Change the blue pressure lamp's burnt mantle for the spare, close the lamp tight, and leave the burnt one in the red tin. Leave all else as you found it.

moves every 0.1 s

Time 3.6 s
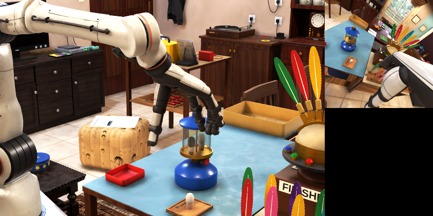C517 R509604531500600500581500559136t521485675i530648677m506649678r482650673l460647646e393540551

hold
R500497500
R500490500e500491500
R499482500e500482500
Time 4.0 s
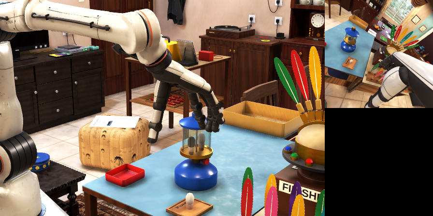C517 R509601531500600500581500559136t521485675i530648677m506649678r482650673l460647646e393539551

R499476500e500478500
R499475500e500479500
R500477501e500480500
R500482501e500480500
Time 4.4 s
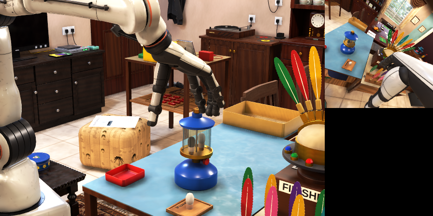C517 R509590531501600500581500559136t521485675i530648677m506649678r482650673l460647646e392529551

R500490500e500483500
hold
hold
hold
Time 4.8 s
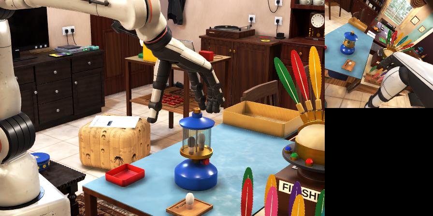C517 R509589531500600500581500559136t521485675i530648677m506649678r482650673l460647646e393525551

hold
hold
hold
Ri501500500r500489502l500498501
Ri502500500m502500500r500447494l502472509
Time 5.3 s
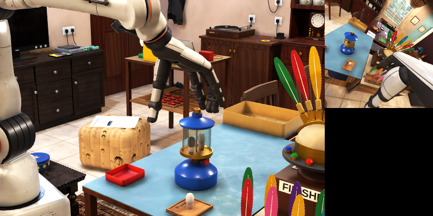C517 R509589530500600500581500559136t521485675i531648677m506649678r482640674l460644648e393525551

Ri503500500m503500500r502413457l508428497
Rr504430429l510415458
Rr502471435l506448433
Rr501496468l502486453
